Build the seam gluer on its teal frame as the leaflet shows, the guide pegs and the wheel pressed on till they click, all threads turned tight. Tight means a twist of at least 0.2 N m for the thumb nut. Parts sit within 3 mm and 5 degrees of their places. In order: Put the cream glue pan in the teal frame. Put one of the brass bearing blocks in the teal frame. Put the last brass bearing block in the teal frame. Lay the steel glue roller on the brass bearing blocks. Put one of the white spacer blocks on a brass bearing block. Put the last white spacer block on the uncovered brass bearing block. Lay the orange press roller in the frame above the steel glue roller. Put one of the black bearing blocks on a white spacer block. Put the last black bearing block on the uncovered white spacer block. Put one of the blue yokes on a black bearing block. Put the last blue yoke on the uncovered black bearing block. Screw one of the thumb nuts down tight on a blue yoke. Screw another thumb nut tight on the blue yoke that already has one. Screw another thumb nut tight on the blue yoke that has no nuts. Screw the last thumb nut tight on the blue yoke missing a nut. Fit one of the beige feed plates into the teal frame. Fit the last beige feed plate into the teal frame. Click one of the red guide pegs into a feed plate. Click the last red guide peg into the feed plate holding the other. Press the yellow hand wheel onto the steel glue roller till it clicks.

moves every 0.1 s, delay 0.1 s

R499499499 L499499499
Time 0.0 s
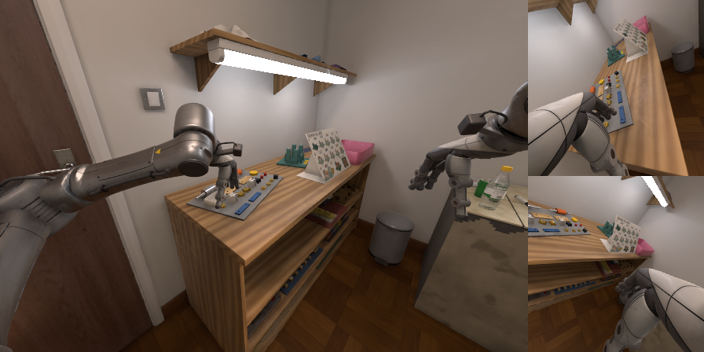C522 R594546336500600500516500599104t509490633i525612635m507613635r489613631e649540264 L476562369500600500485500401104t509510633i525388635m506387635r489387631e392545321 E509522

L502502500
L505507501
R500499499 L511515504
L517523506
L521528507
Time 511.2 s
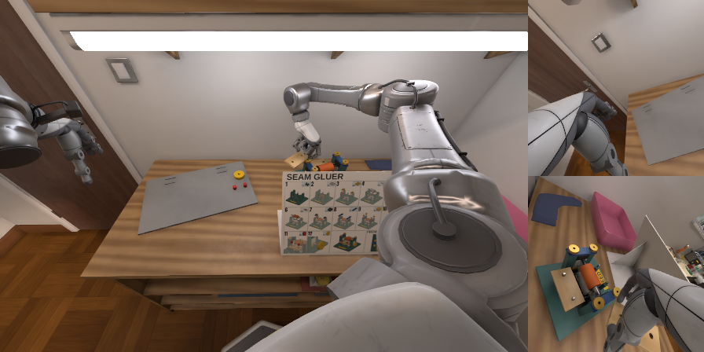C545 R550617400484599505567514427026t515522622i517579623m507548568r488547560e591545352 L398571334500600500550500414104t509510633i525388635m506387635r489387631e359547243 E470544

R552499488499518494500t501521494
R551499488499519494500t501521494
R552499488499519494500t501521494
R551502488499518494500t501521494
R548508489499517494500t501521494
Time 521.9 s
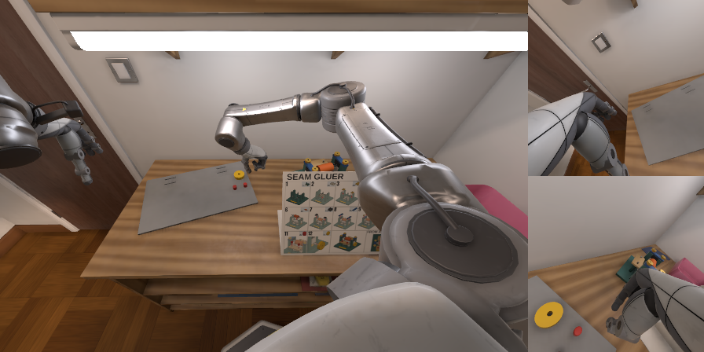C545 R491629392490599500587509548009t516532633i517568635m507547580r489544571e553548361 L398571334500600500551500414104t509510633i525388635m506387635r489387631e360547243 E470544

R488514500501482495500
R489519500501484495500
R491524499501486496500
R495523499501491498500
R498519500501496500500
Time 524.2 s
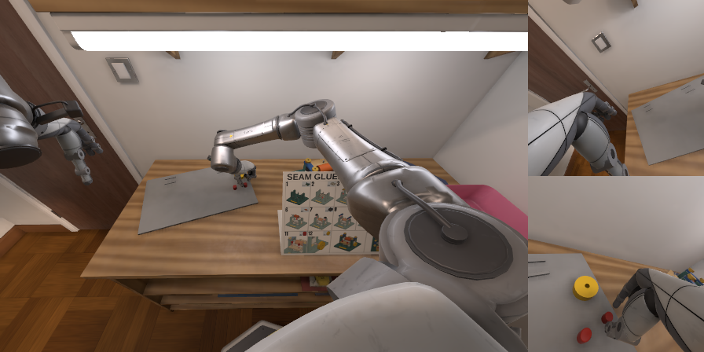C545 R482653396500600500565500576015t515528634i516573636m507547581r489544571e539560360 L398571334500600500551500414104t509510633i525388635m506387635r489387631e360547243 E470544

R501507499
hold
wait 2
Rt501503500i500496500
Rt501504500i500495500
Rt501504500i500494500
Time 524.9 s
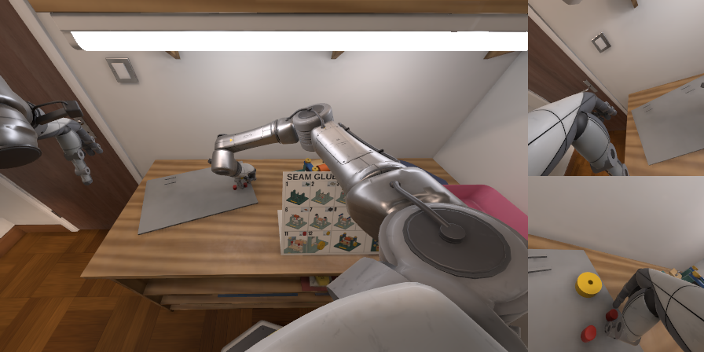C545 R482655396500600501565499576013t515530634i517571636m507547580r489544571e539562360 L398571334500600500551500414104t509510633i525388635m506387635r489387631e360547243 E470544

Rt500504501i500494500
Ri500494500
Rt501504500i501494500
Ri501495499
Rt501512496i502489496m500500497r500500498
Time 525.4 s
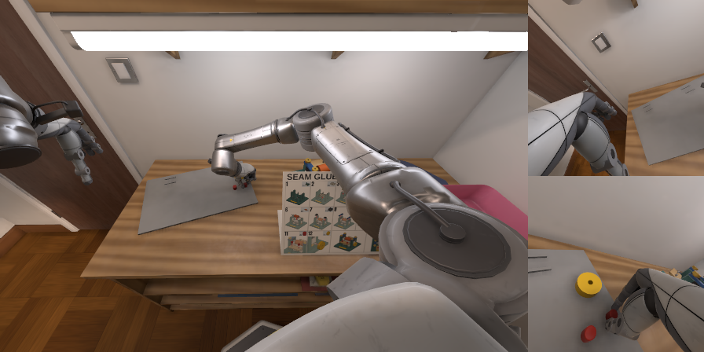C545 R482655396500600501565499576006t516533635i517564636m507547580r489544571e539562360 L398571334500600500551500414104t509510633i525388635m506387635r489387631e360547243 E470544

Rt502519493i503482492r500500497
Rt502521493i503481492m500500496r500500497
Rt502521493i503480492m500500497r500500497
Rt502521493m500500497r500500497
Rt502521493m500500497r500500497
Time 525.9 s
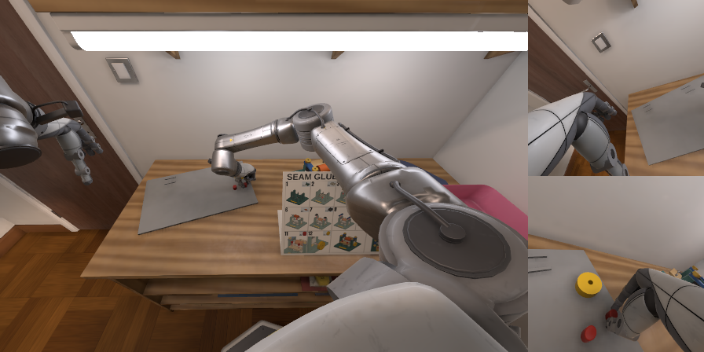C545 R482655396500600501565499576004t516535634i517563635m507547576r489544568e539562360 L398571334500600500551500414104t509510633i525388635m506387635r489387631e360547243 E470544

Rt502521493m500500497r500500497
Rt502521493m500500497r500501497
Rt502521493m500500497r500501497
Rt502521493m500500497r500501497
R500495500t502521493m500500497r500501498
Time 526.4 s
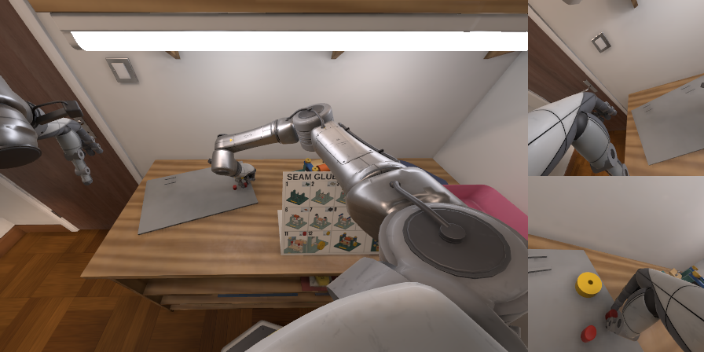C545 R482655396500600501565499576004t516535634i517563635m507547571r489545563e539562360 L398571334500600500551500414104t509510633i525388635m506387635r489387631e360547243 E470544

R500487500t502521493m500501497
R505475499500501501500t502521493r500502499
R513464498499501502500t502521493
R525461497498502505500t502521493
R538464496497503507500t502521493
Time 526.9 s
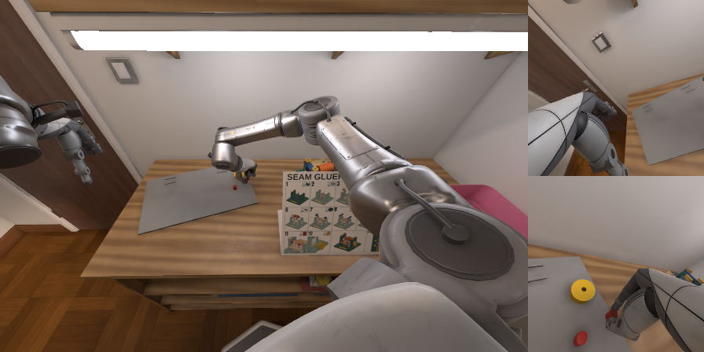C545 R485644395498600500566501575005t516535634i517563635m507548568r489547560e548553361 L398571334500600500550500414104t509510633i525388635m506387635r489387631e360547243 E470544

R547468495497504509500t502521493
R551471495496504510500t502521493
R551472495496504509500t502521493
R552473495497505508500t502521493
R551475494497505506500t502521493
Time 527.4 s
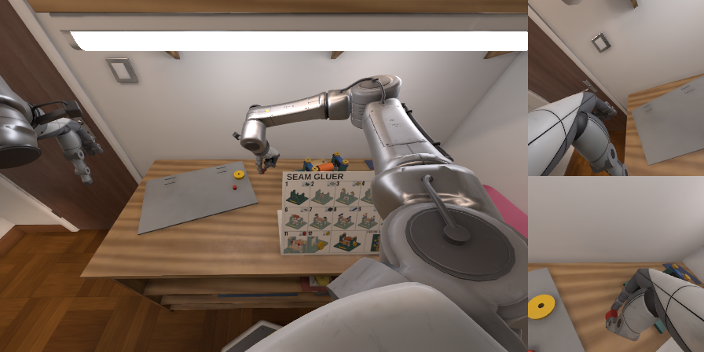C545 R505629393483599496569515570005t516535634i517563635m507548568r489547560e574543358 L398571334500600500550500414104t509510633i525388635m506387635r489387631e359547243 E470544

R552477493498505503500t502521493
R552479493499506500500t502521493
R552481494499506497500t502521493
R552483494500506494500t502521493
R552485493500507491500t502521493
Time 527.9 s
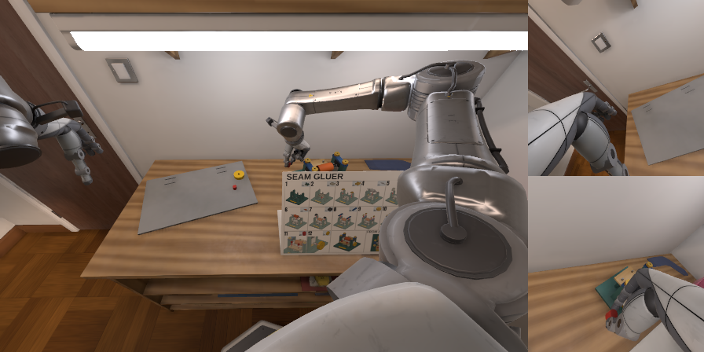C545 R535617391479598496576519562005t516535634i517563635m507548568r489547560e602532344 L398571334500600500551500414104t509510633i525388635m506387635r489387631e359547243 E470544

R552487492501507490500t502521493
R552488492501507490500t502521493
R549498493501507490500t502521493
R543515494501506491500t502521493
R531532496501504493500t502521493
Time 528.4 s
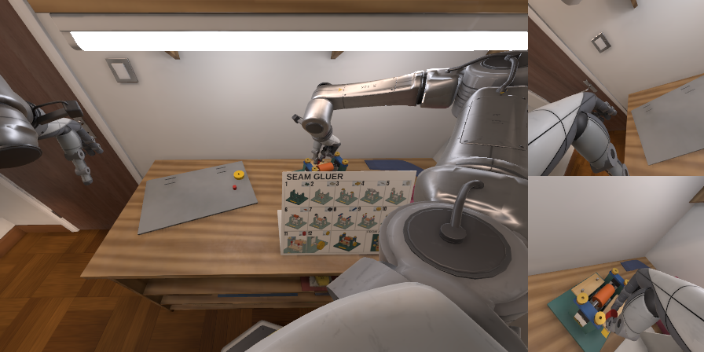C545 R562614388495600500585504552005t516535634i517563635m507548568r489547560e613529335 L398571335500600500551500414104t509510633i525388635m506387635r489387631e359547243 E470544

R515541498t502521493e491514511
R503540498500501498500t502521493
R499530498t502521493
R500517498t502521493
R500505498t502521493
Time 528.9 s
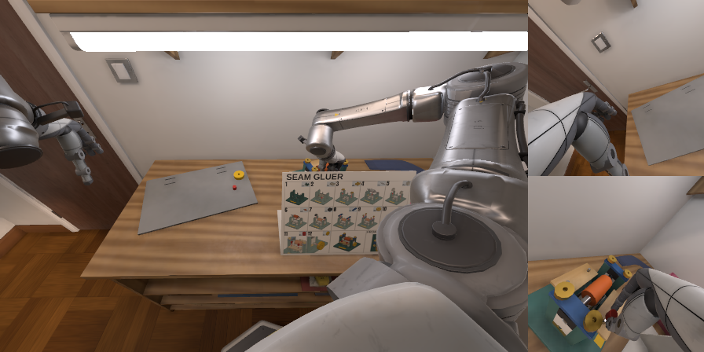C545 R568632387500600500587500550005t516535634i517563635m507548568r489547560e610535339 L398572334500600500551500414104t509510633i525388635m506387635r489387631e359547243 E470544

Rt502521493
Rt502521493
R499499499t502521493
Rt502521493
Rt502521493
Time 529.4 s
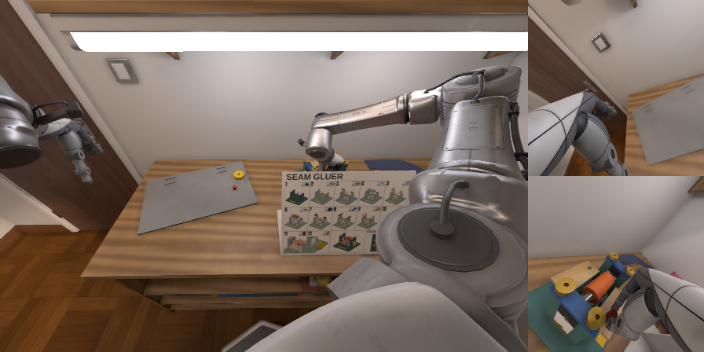C545 R568633387500600500587500550005t516535634i517563635m507548568r489547560e609535339 L398572335500600500551500414104t509510633i525388635m506387635r489387631e359547243 E470544

Rt502521493
Rt502521493
Rt502521493
Rt502521493
R499498499t502521493i503481493
Rt502521493
Rt502521493
R499499498t502521493
Rt502520493i504480492
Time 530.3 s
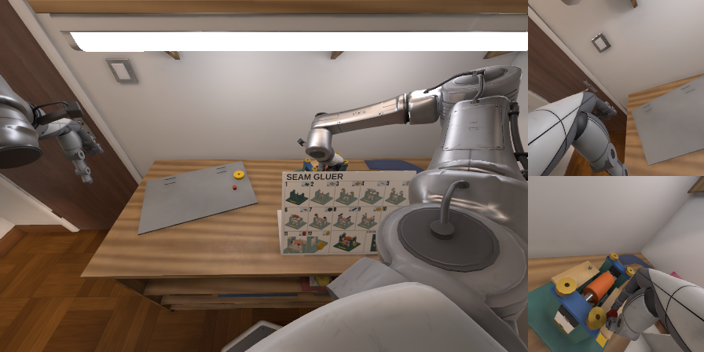C545 R568633387500600500587500550004t516535634i517563636m507548568r489547560e609535340 L398571335500600500551500414104t509510633i525388635m506387635r489387631e359547243 E470544

Rt502521493i504479492
R501500498t502522492i504479491
R502502497t502522492
R501503497t502522492
R500503498t503522492
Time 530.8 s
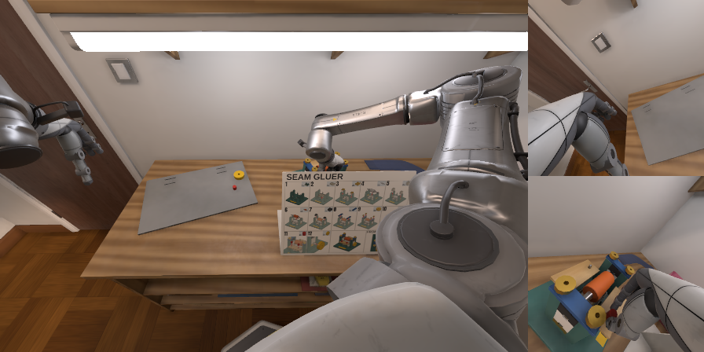C545 R568634387500600500587500550004t516535634i519563636m507548568r489547560e609536339 L398571335500600500551500414104t509510633i525388635m506387635r489387631e359547243 E470544

R500503499t503522492
R500503499t503522492
R500504499t503521492
R500505499t503521492
hold
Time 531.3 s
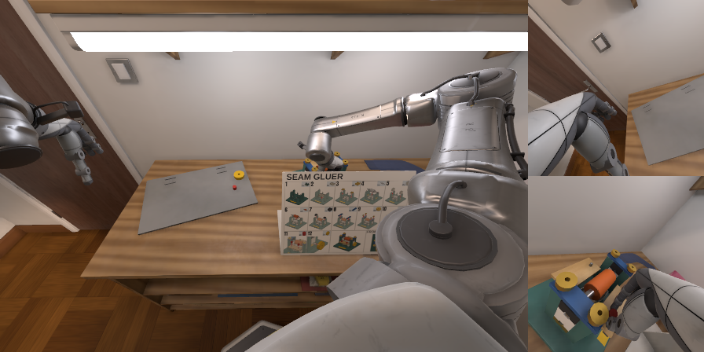C545 R568636387500600500587500550004t516535634i519563636m507548568r489547560e609536340 L398571335500600500551500414104t509510633i525388635m506387635r489387631e359547243 E470544

hold
hold
R500503499
R500505499
hold
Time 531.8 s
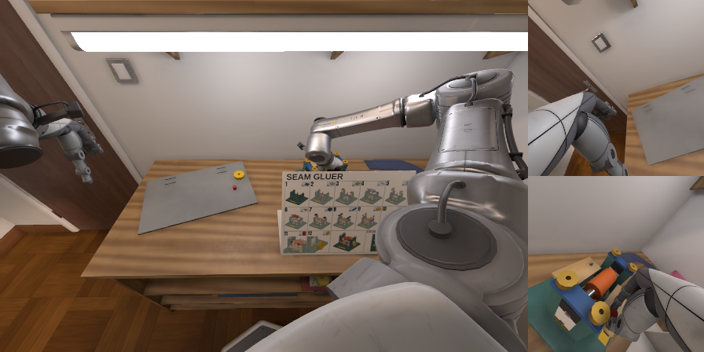C545 R568637387500600500587500550004t516535634i519562635m507548568r489547560e609537341 L398571335500600500551500414104t509510633i525388635m506387635r489387631e359547243 E470544

hold
R501501499
R501499499
R500498499
R500497499
hold
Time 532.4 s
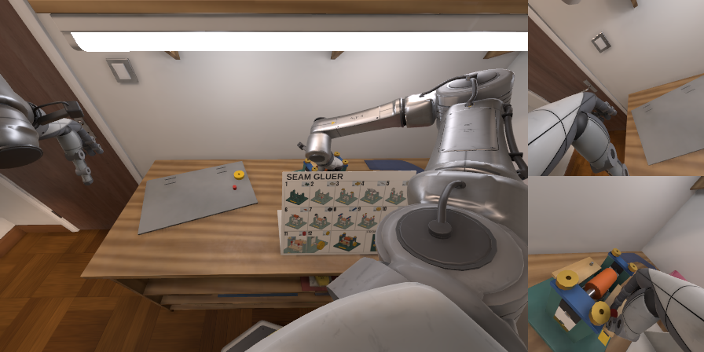C545 R568637387500600500587500550004t516535634i519562635m507548568r489547560e609537340 L398572335500600500551500414104t509510633i525388635m506387635r489387631e359547243 E470544

hold
hold
Rt502511497i500490497
Rt500501500i500499500
Rt500499500i500501500
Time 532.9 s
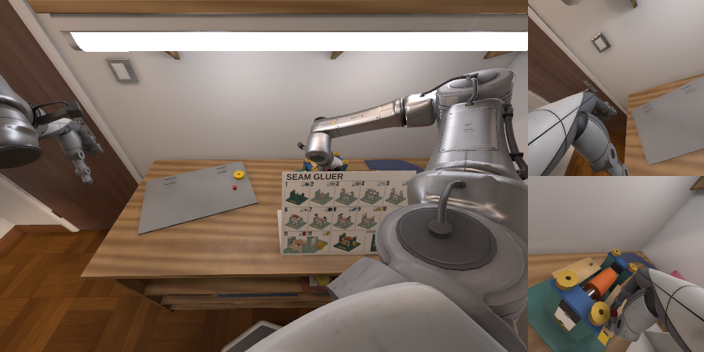C545 R568636387500600500587500550005t516535634i518563636m507548568r489547560e609537340 L398571335500600500551500414104t509510633i525388635m506387635r489387631e359547243 E470544

hold
Rt500500499i500500499
Rt500500499i500501500
Rt499497500i500504500
Rt499497500
hold
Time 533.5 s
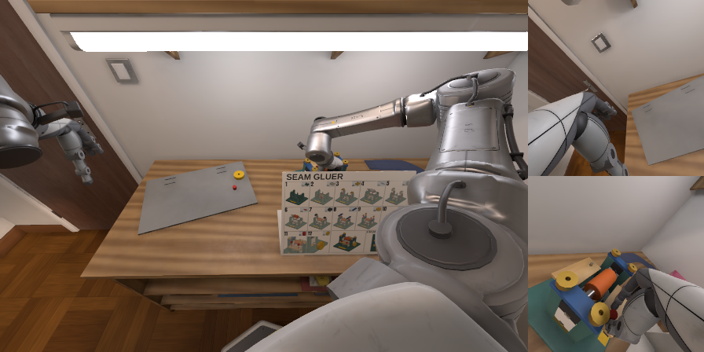C545 R568636387500600500587500550011t515530634i519567636m507548568r489547560e609537340 L398571335500600500551500414104t509510633i525388635m506387635r489387631e359547243 E470544

Rt500499500i499503500m500499505r500498505
Rt500501500i498502500m500498508r500497507
Rm500498508r500497507
R500496498m500500506r500499505
R499493498r500500504
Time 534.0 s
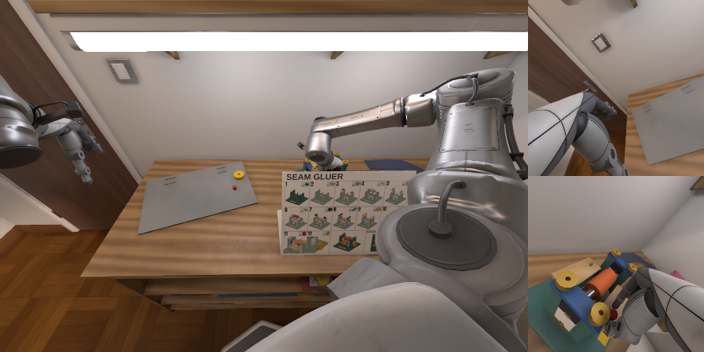C545 R568636387500600500587500550012t515530634i517570636m507546577r489544568e609537340 L398571334500600500551500414104t509510633i525388635m506387635r489387631e359547243 E470544

R499489499m499500502r500500503
R499486499m499500502
R498488498
hold
hold
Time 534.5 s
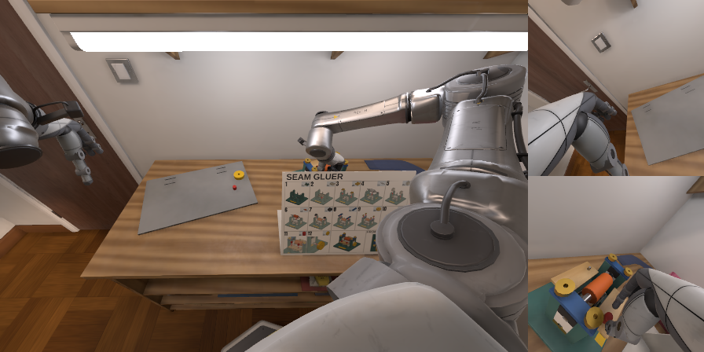C545 R568631387500600500587500550012t515530634i517570636m506546580r489544571e610535339 L398571335500600500551500414104t509510633i525388635m506387635r489387631e359547243 E470544

R500499499
hold
Rt500502501i500496500
Rt501504501i500495500
R500499499i500494500
Rt501506500i500494500
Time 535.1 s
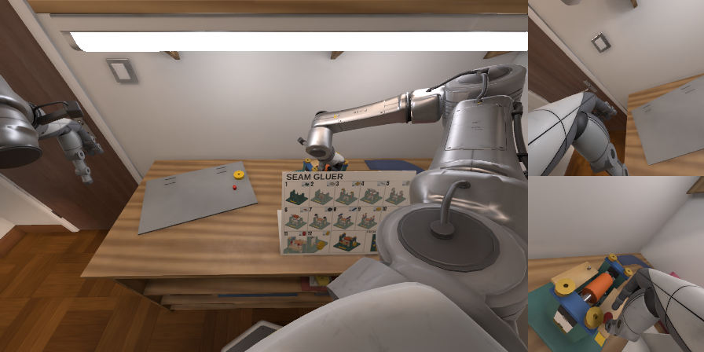C545 R568631387500600500587500550006t516533635i517566636m506547580r489544571e610535339 L398571335500600500550500414104t509510633i525388635m506387635r489387631e359547243 E470544

Rt501506500i500494500
Rt501506500
Rt500503499i500496499
Rt500502500i500499500
Rt500501500
Ri500501500
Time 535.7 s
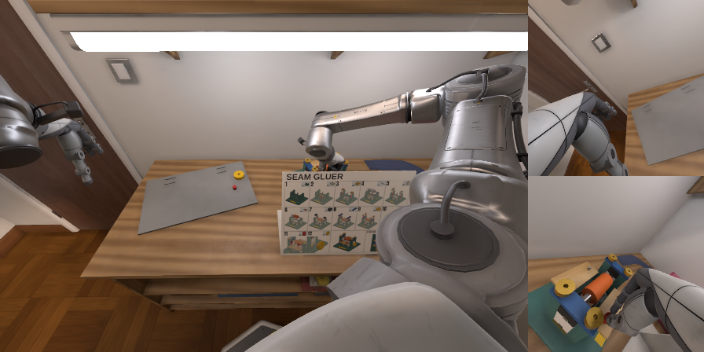C545 R568631387500600500587500550000t517541635i517559636m506547580r489544571e610535339 L398571335500600500551500414104t509510633i525388635m506387635r489387631e359547243 E470544

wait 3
R500502498
R500505498
R499507499
R499508499
R500509499
